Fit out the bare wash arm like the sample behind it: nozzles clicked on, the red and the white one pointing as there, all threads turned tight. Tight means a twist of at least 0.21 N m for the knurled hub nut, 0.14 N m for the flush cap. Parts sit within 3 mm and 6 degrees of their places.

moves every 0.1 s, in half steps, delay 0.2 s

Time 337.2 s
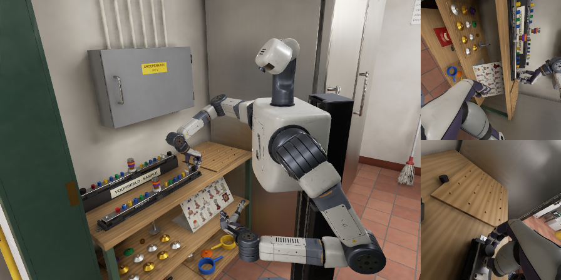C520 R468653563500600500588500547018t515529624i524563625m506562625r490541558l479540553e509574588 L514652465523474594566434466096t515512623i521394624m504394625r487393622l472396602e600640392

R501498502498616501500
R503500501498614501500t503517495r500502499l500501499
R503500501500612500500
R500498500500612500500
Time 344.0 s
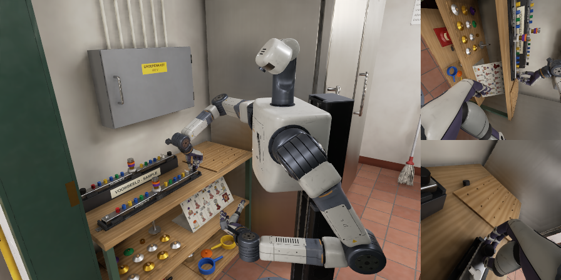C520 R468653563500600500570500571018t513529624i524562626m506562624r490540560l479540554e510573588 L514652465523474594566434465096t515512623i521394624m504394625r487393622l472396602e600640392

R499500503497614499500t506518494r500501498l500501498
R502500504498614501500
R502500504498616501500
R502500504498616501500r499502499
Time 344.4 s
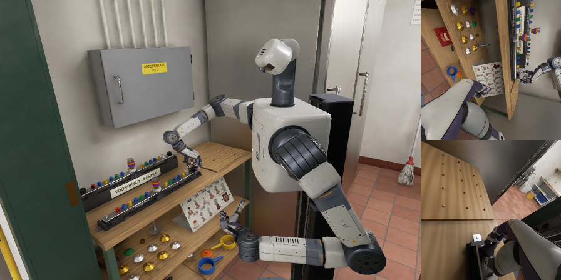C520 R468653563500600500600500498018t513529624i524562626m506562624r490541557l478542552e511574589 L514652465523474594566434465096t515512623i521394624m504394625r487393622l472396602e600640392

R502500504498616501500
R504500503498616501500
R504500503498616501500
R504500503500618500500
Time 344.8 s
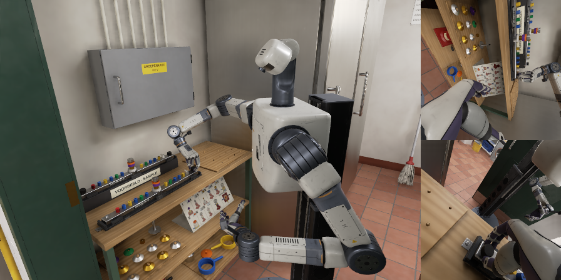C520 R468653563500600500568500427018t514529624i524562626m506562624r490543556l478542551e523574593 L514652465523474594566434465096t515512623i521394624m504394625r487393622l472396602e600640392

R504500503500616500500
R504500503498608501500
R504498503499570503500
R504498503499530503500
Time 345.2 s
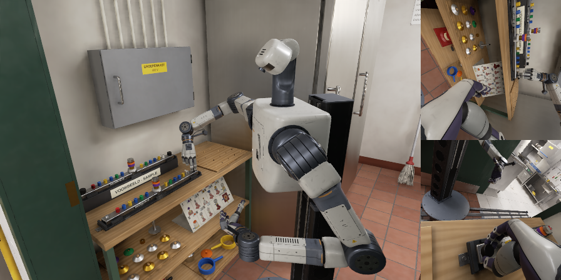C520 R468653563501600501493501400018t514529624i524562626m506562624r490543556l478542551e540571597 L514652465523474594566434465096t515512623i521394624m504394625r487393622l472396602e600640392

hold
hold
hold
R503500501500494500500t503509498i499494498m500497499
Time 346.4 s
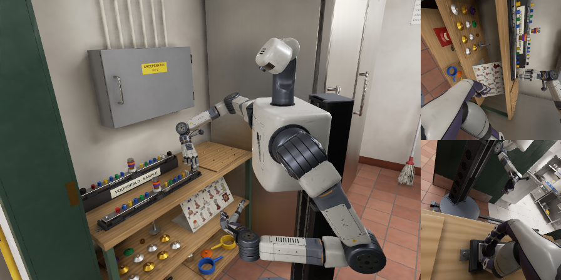C520 R469653564500600500564500423026t514526624i524568626m506567625r490543556l478542551e522574593 L514652465523474594566434466096t515512623i521394624m504394625r487393622l472396602e600640392

R498500501500384500500
R497500499500384500500r500500503l500500503
R501500497502384499500r500500503
R500500500503384501500r500500503l500500503
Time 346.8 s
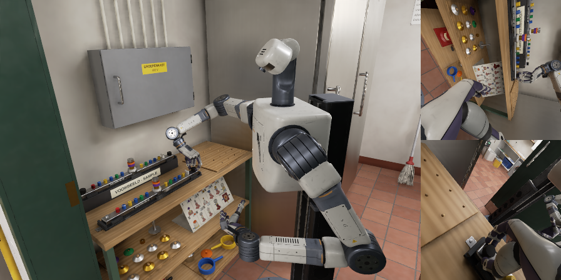C520 R468653564500600499599500485027t514526624i524568626m506567625r490542557l478541552e511574589 L514652465523474594566434465096t515512623i521394624m504394625r487393622l472396602e600640392

R500500500500386500500m500501500l501498504
R500500500500386500500r500500502e510488506
R500500500500386500500r500500502l500500502
R500500500500384500500r500500502l500500502
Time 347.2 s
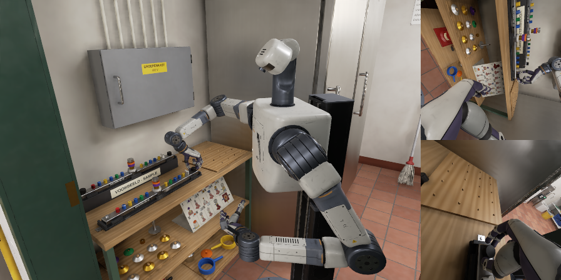C520 R468653564500600500578500562027t514526624i524568626m506567625r490542561l478540556e510573588 L514652465523474594566434465096t515512623i521394624m504394625r487393622l472396602e600640392

R502500499500384500500
R502500499501384502500r500499501
R500500500501386502500t500501500r500499501l501499500
R500500500500384500500
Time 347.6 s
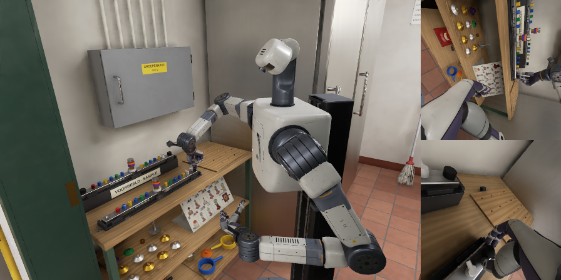C520 R468653563500600499507500600028t515525624i524568626m506568625r490542563l478540559e521572593 L514652465523474594566434465096t515512623i521394624m504394625r487393622l472396602e600640392

R500500500500384500500r500499501
R501500502500384500500
R502500504499392503500r500499501e622494500
R500498504499430503500l500500501
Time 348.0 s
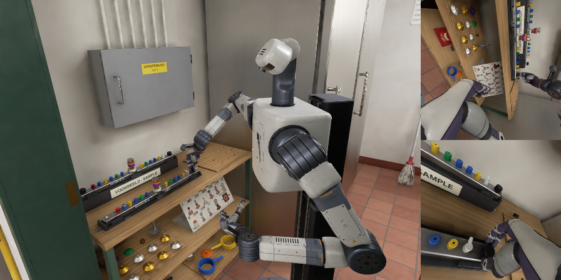C520 R468653563501600500432501573027t515526624i524568626m506568625r490541564l479539559e544571597 L514652465523474594566434465096t515512623i521394624m504394625r487393622l472396602e600640392

R499498503499472503500r500500501
hold
R498502501498500501500
hold
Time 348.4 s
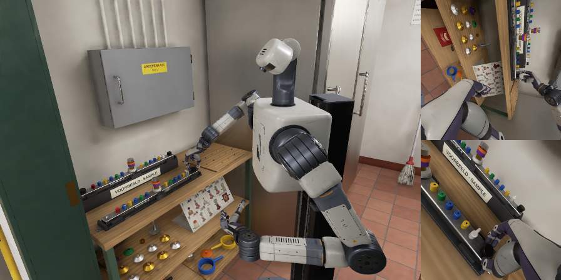C520 R469653563500600501408500539027t515526624i524568626m506568625r490540565l478539559e554570597 L514652465523475594566434466096t515512623i521394624m504394625r487393622l472396602e600640392

hold
R500500500500502500500t500499500i499493499m500496500
R500500500500506500500m500496501
R500500500500514500500i500494500m500496501
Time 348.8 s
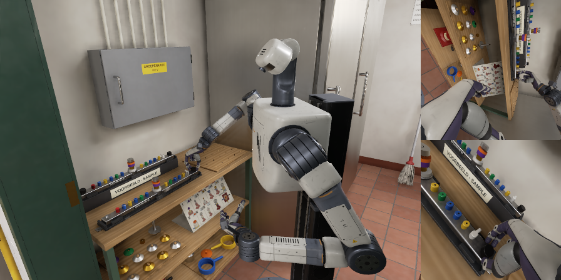C520 R469653564500600500408500539027t515526624i524568626m506568625r490540566l478539560e554570597 L514652465523474594566434465096t515512623i521394624m504394625r487393622l472396602e600640392

R500500500500530500500i500501500m500496500
R500500500499562498500i500501500m500494500
R500502500499594498500m500494500
R497502499500610500500t501506499i499495499m500498499
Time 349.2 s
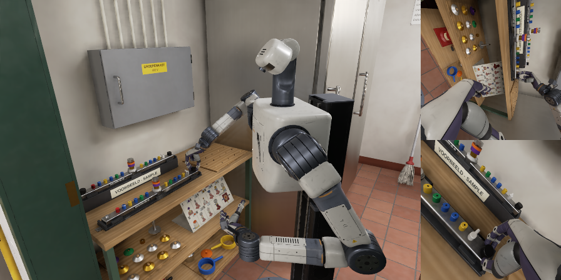C520 R469653564500600500416500553023t515525624i524564626m506563626r490540566l478539560e548571597 L514652465523474594566434465096t515512623i521394624m504394625r487393622l472396602e600640392

R499500498502614499500t501513497i499492498m500496497r500500497l501501498e371502482
R500500500502614499500t502518495i499490497m499493495
R500498500502616499500r500500497l501501497
R500498500501616497500m499492497r500500497e417500471
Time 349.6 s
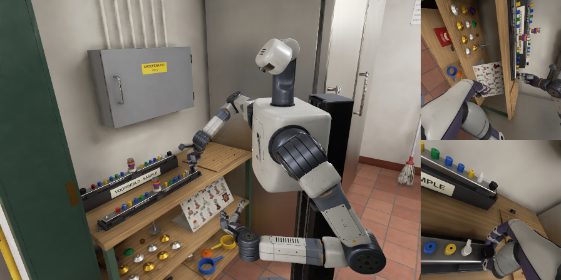C520 R469654564499600499476501597020t514527624i524561625m507561625r490540564l479539558e524572594 L514652465523474594566434466096t515512623i521394624m504394625r487393622l472396602e600640392

R500498500499614498500t503516496m500492497l500500498
R498498501500614500500i498492498r500500497l500500498
R500498500500616500500l500500498
R500498500499616498500r500501497l500501498
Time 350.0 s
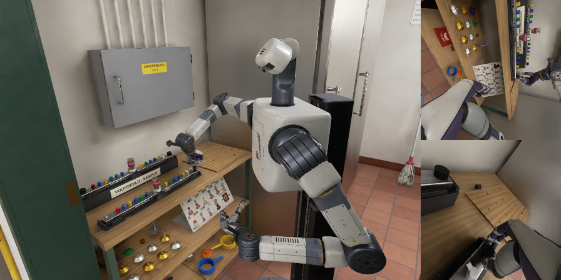C520 R469654564499600500554500584019t514527624i524561625m506561625r490540561l479540556e511573589 L514652465523474594566434465096t515512623i521394624m504394625r487393622l472396602e600640392

R500498500497616499500e497500499
R498498501498614501500r500501498l500501498
R498498501498616501500
R500498500498616501500
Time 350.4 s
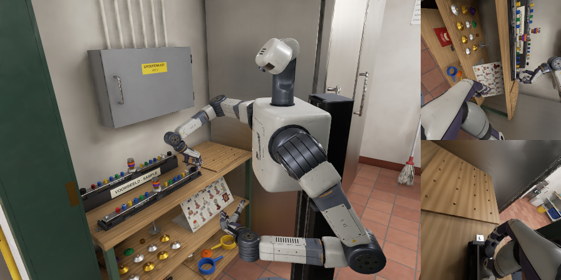C520 R469654563500600500600500509019t514527624i523561625m506561625r490541558l478541553e510573588 L514652465523474594566434466096t515512623i521394624m504394625r487393622l472396602e600640392

R500498500498616501500t504516496r500501499l500501499
R499498503500614500500
R499498503500616500500
R501498502499618503500
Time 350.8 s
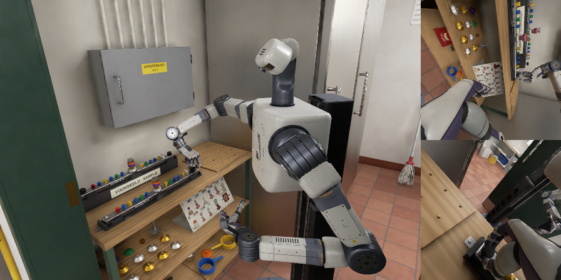C520 R468654563500600500581500442019t514527624i523561625m506561625r490542557l478542552e519574592 L514652465523474594566434466096t515512623i521394624m504394625r487393622l472396602e600640392

R502498504499610503500
R502498504499586503500
R502498504499560503500
R501498502498544501500
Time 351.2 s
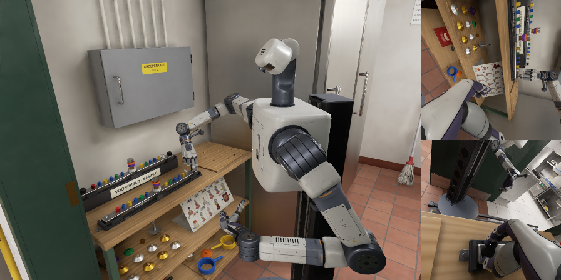C520 R468654563501600500517500401019t514527624i523561625m506562625r490542556l478542551e534572596 L514652465523474594566434466096t515512623i521394624m504394625r487393622l472396602e600640392

R502498504498540501500
R502498504501538502500
R502498504501536502500
R502498504501524502500
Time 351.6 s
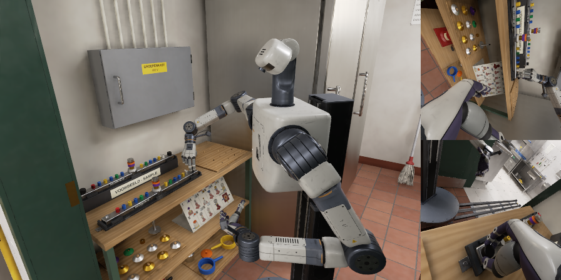C520 R468654563501600499485500401019t514528624i523561625m506562625r490542556l478542551e541570597 L514652465523474594566434465096t515512623i521394624m504394625r487393622l472396602e600640392

hold
Ri499491497r499501499
hold
hold
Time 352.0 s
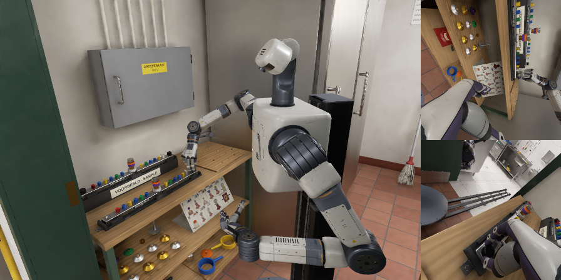C520 R468654563500600500472500404019t514528624i523561625m506562626r490542556l478542551e543570597 L514652465523474594566434465096t515512623i521394624m504394625r487393622l472396602e600640392

R502500499500500500500
hold
hold
hold
R500500500
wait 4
R501498502500494500500t502508498i499495498m500496498
R502498504500482500500t499500500i500499500m500499500
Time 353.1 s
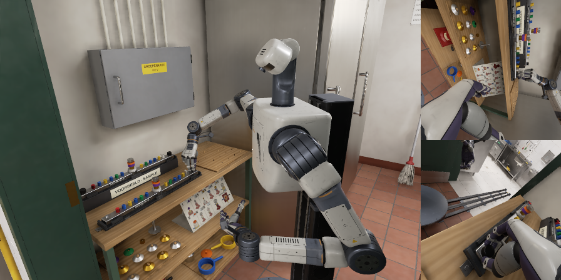C520 R468654563500600500472500404019t514527624i524561625m506561625r489543556l478542551e543570597 L514652465523474594566434465096t515512623i521394624m504394625r487393622l472396602e600640392

R502498504501446502500t500498500i500502500m500502500
R502498504501410502500t500496500i500504500m500504500
R501498502500388500500
R500500500501384497500t500499500
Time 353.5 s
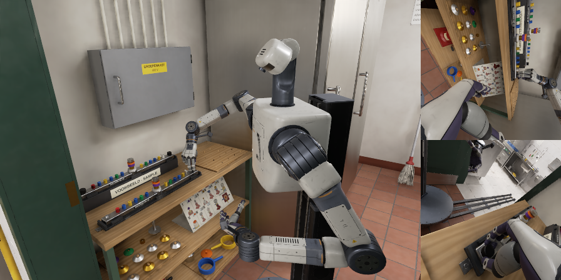C520 R468653563499600500498500400023t514526624i524563626m506564626r489543556l478542551e536572596 L514652465523474594566434465096t515512623i521394624m504394625r487393622l472396602e600640392

R499500498502382499500t500501500
R499500498502382499500i500502500m500502500r500499501l500499501e422508476
R500498500500384500500r500499502
R498498501502384499500r500498506l501498503
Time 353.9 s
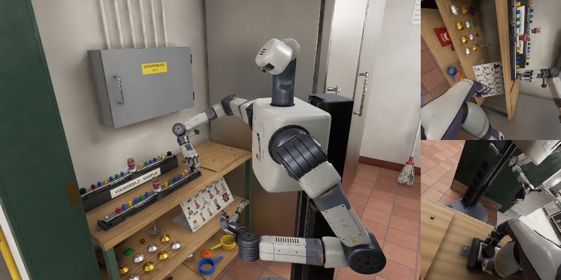C520 R469653563499600500572500431027t514524624i524566625m506566626r489543556l478542551e519575592 L514652465523474594566434466096t515512623i521394624m504394625r487393622l472396602e600640392

R500500500502384499500t501501500r500499504l501498506
R499500498502382499500l501499504
R499500498500382500500r501498503l500500503
R499500498500384500500r501498503
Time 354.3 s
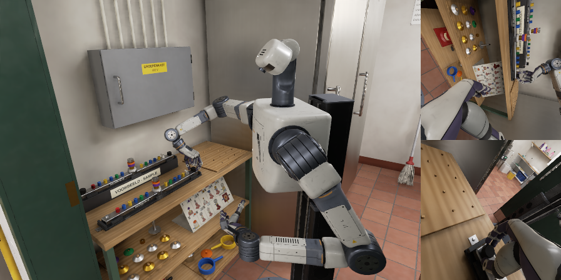C520 R468653564500600500600500507028t515525624i524568625m506568626r490541561l478540556e511576588 L514652465523474594566434465096t515512623i521394624m504394625r487393622l472396602e600640392

R500500500500384500500r500499503l500500502e510486506
R502500499502386499500r500501503l501499502
R500500500500384500500
R500502500500384500500
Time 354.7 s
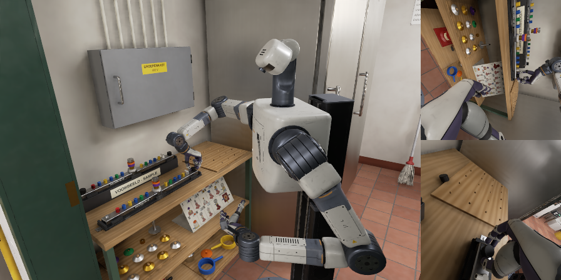C520 R468653564500600500562500579027t515525624i524568626m506568626r490539564l478540558e512574589 L514652465523474594566434465096t515512623i521394624m504394625r487393622l472396602e600640392

R500500500501384502500
R502500499501390502500
R502498499501432502500
R500500500500472500500
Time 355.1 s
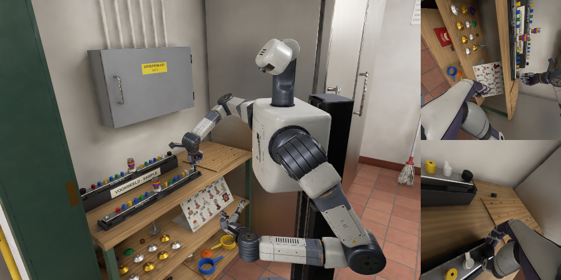C520 R468653563500600500484500599027t515525624i524568626m506568626r490540566l479539560e527573594 L514652465523474594566434465096t515512623i521394624m504394625r487393622l472396602e600640392

hold
hold
R501500502
R501500502500502500500t500504500i500495500m500494500
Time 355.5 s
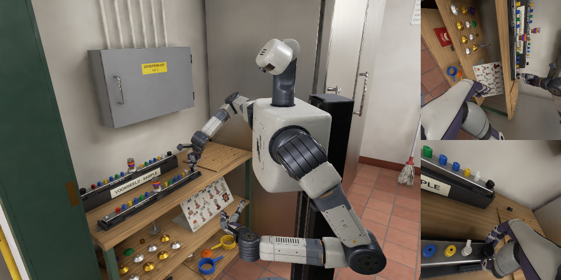C520 R468653563500600500463500593027t515525624i524568626m506568626r490540566l479539560e530573595 L514652465523474594566434465096t515512623i521394624m504394625r487393622l472396602e600640392

R500500500500504500500
R500500500500510500500t500504501i500494500m500494500
R500500500500520500500t500501500i499498499m500498499
R500500500500544500500t501507498i499496499m500496498r500500499l500500499
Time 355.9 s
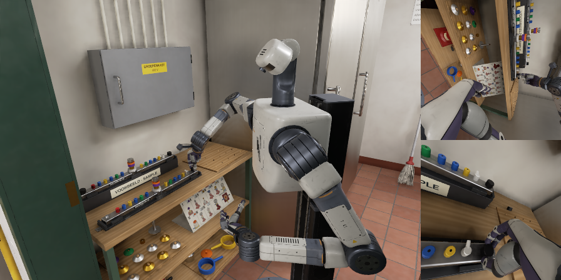C520 R469653564500600500465500594022t515527624i524565626m506564626r490540566l479539560e530573595 L514652465523474594566434465096t515512623i521394624m504394625r487393622l472396602e600640392

R500502500500580500500t502514496i499493498m500494497r500500497l500500497
R500500500500604500500t502518494i499491497m499492496l501500497e424502476
R498500501500612500500m499493497r500500497
R498498501500614500500t502518495i498491497m500492497r500500497l501501497
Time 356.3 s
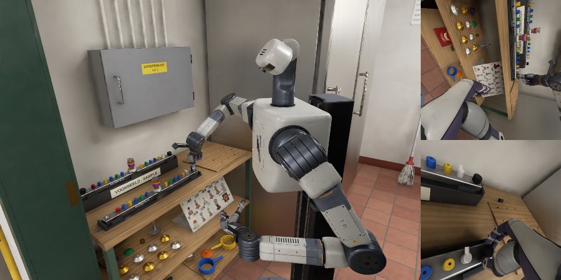C520 R469654564500600500506500600019t515528624i524563626m507562625r490540564l479539558e518574592 L514652465523474594566434466096t515512623i521394624m504394625r487393622l472396602e600640392

R500498500500616500500t503517495
R500498500500616500500t504518495r500500497l500500498
R500498500500614500500r499500497l500500498
R501498502500614500500e504496503
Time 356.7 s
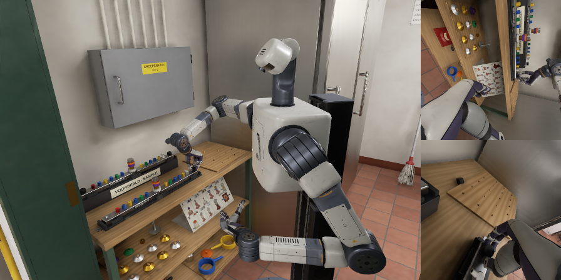C520 R468654563499600500577500564019t514528624i524563625m507562625r491540561l479540554e510576588 L514652465523474594566434466096t515512623i521394624m504394625r487393622l472396602e600640392

R501498502498616501500
R501496502498614501500t507518495r500501498l500501499
R501496502498616501500
R501496502500600500500t511517495l500501499
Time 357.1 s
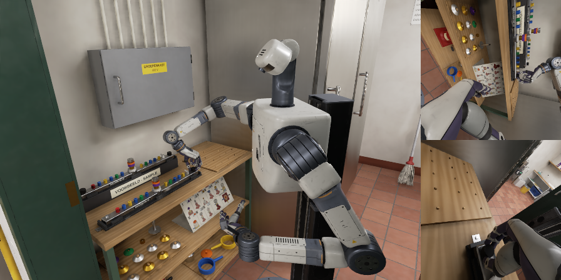C520 R468654563500600500598500479017t509529624i524561625m507562625r490540558l479540552e513576589 L514652465523474594566434466096t515512623i521394624m504394625r487393622l472396602e600641392

R500500500500500500500t514517495m499491496r500502499l500501499
hold
Rt516517495i498492498m499492497
hold
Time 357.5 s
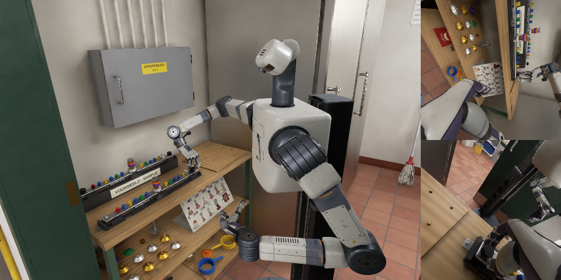C520 R468654563501600500590499457016t510530624i525562625m507561625r490542556l478541551e514576590 L514652465523475594566434466096t515512623i521394624m504394625r487393622l472396602e600641392

Ri497489497m499494498
Rt512516495i497490497
R505498504501498502500t506508498i499495499m500497499
R506498508501492502500t500499500i501500500m501500500
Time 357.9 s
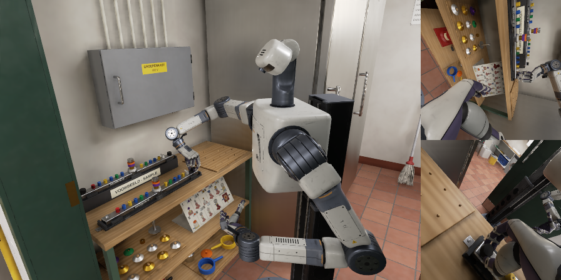C520 R468654563500600500591500459016t511530624i524563626m506560625r490542556l478542551e514576590 L514652465523474594566434465096t515512623i521394624m504394625r487393622l472396602e600641392

R507498510501474502500t500498500i500503500m500503500
R505498509500450500500t501497500i500505500m500505500
R503500505500452500500
R500500500
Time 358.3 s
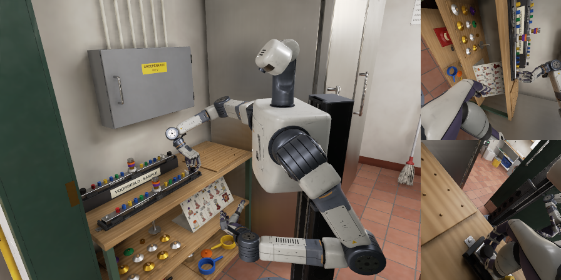C520 R469653564500600500596500471022t510526624i525564626m506563625r490542556l478542551e514576590 L514652465523474594566434465096t515512623i521394624m504394625r487393622l472396602e600641392

hold
hold
hold
hold
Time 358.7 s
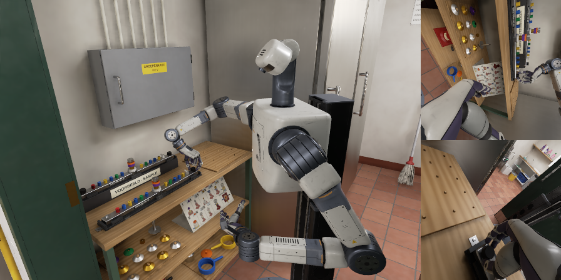C520 R469653564500600500599500487027t511524624i525568626m506565625r490542556l478542551e513576589 L514652465523474594566434465096t515512623i521394624m504394625r487393622l472396602e600641392

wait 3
R499500498t504501500i499494499m500496500r500498510l501497509
hold
Ri499494500m500495500
Rt501500500i500496500m501500500
R501500502500502500500i500498500
